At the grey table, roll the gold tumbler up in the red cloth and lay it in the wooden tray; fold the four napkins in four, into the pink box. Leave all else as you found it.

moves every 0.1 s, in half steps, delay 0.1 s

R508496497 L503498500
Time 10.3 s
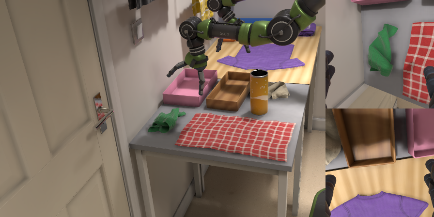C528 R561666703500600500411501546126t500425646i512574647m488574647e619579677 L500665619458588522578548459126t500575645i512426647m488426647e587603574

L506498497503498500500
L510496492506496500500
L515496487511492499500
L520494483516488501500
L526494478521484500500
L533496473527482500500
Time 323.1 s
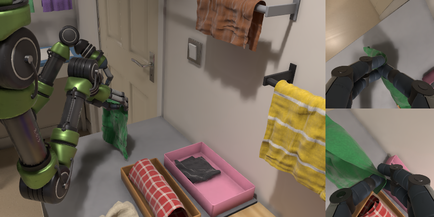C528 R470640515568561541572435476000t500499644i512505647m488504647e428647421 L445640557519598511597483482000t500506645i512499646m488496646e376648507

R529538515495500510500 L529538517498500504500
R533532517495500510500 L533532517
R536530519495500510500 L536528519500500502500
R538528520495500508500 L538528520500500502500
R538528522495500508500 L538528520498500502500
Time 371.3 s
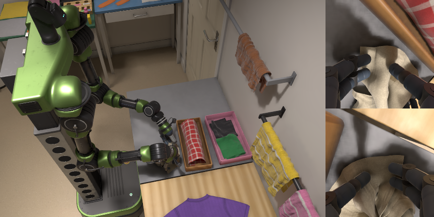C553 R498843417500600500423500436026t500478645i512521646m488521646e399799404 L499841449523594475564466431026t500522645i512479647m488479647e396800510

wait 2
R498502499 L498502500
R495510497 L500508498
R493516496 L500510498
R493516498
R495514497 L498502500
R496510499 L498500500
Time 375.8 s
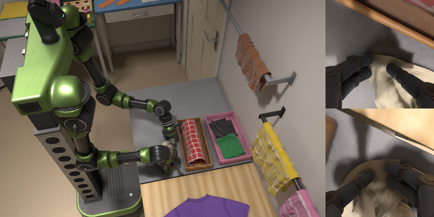C553 R498846416500600500423500436017t500482645i512516646m488517646e398799404 L498846456500600500545500411018t500518645i512483647m488482647e410797505

Ri500495500m500496500 Lt500495500i500505500m500505500
R496506499t500504500i500495500m500496500 Lt500495500i500505500m500505500
Rt500504500i500496500m500496500 Lt500496500i500505500m500504500
Rt500504500i500496500m500496500 Lt500496500i500505500m500504500
R498504500t500504500i500496500m500496500 L498504500t500496500i500505500m500504500
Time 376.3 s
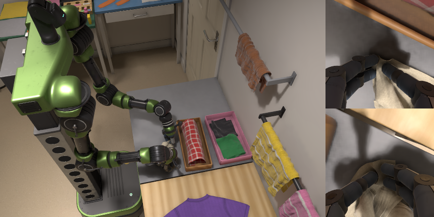C553 R497846416501600500423501436004t500489645i512509646m488511646e398798404 L498846456501600500545499411004t500511645i512490647m488489646e410797505

Rt500504500i500496500m500496500 Lt500496500i500505500m500504500
Rt500504500i500496500m500496500 Lt500495500i500505500m500504500
Rt500504500i500496500m500496500 L498506500t500501500i500506500m500505500
Rt500504500i500496500m500496500 L498506500i500502500m500506500
R498506500t500499500i500495500m500495500 L498506500t500500499i500502499m500506499
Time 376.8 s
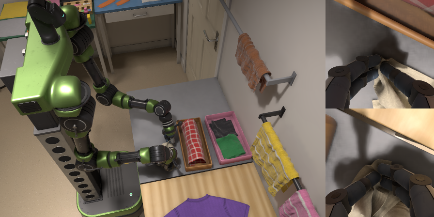C553 R497846416501600500423501436000t500493645i512505647m488507646e398799404 L498846456501600500545499411000t500509646i512493648m488492647e410797505

Rm500495500 L498504500t500496499i500504499m500503499
Rt500502499i500499499m500496499 Lt500486494i500511495m500509495
R498506500t500511496i500494497m500494497 Lt500477488i500518491m500516491
R498504500t500520490i500487493m500487493 Lt500472484i500522488m500520489
Rt500527484i500480489m500481489 Lt500473484m500520489
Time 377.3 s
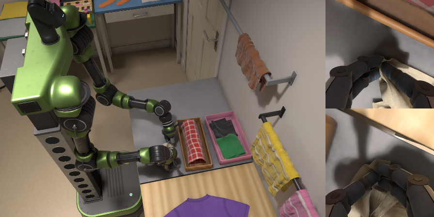C553 R497846416501600500423501436000t500492646i512504647m488504647e398799404 L498846456501600500545499411000t500510646i512495647m488495647e410798505

L498504500
hold
R498504500
R498506500
hold
hold
R498504500 L498506500
hold
L498504500
hold
R498506500
hold
hold
R498504500
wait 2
R498502500 L498502500
R498498500 L498498500
R498492500 L498494500
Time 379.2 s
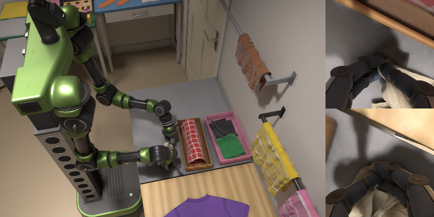C553 R498846416500600500423500436000t500494645i512503646m488504646e398799404 L498846456500600500545500411000t500509645i512497646m488496646e410798505

R496486501 L498488499
R496480501 L498480499
R496476501 L498474499t500476486m500518490
R498474500 L498472500
R500474500 L500474500
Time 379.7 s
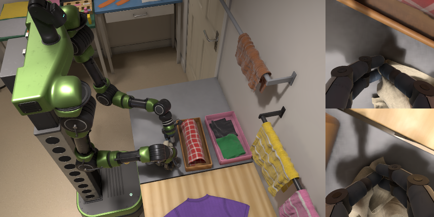C553 R497843416500600500423500436000t500494645i512503646m488504646e398799404 L498843456501600500545500411000t500508645i512498646m488497646e410798505

R500474500 L500474500
R498474500 L498474500
R498476500 L498476500
R498480500 L498480500
R498484500 L498484500
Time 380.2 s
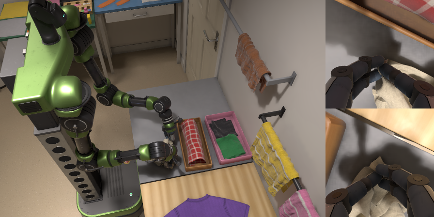C553 R497837416500600500423500436000t500494645i512503646m488504646e399799404 L498837456501600500545499411000t500508645i512498646m488497646e411797505

R498488500 L498488500
hold
hold
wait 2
R499490502 L499492502502500500500
R499482502500498498500 L499484504
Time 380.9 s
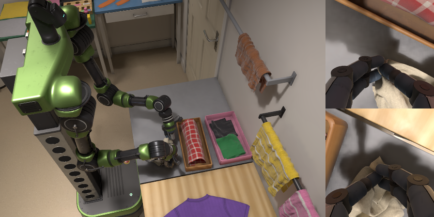C553 R497836416500600500423500436000t500494645i512503646m488504646e399799404 L498835456501600500545499411000t500508645i512498646m488497646e411797504

R501470504499496496500 L498472507501498498500
R500464508500494494500 L498464509500498494500
R501452512502492491500 L497452513502498491500
R500446516502490491500 L498444515502498491500
R502440518501488489500 L497442519502498491500
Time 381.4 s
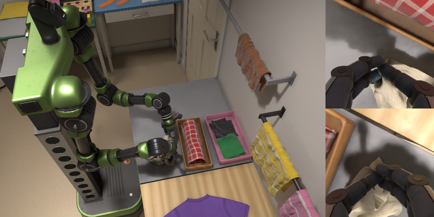C553 R498829417503600500426503433000t500494645i512503646m488504646e400799404 L498829457504600501546499411000t500508645i512498646m488497646e411797504

R501442520499488490500 L497442521502498491500
R502444522499488490500 L498444523502498491500
R500446525500490492500 L496446524502498491500
R501448527502490491500 L496448526502498491500
R501450527502490491500 L494450526502496491500
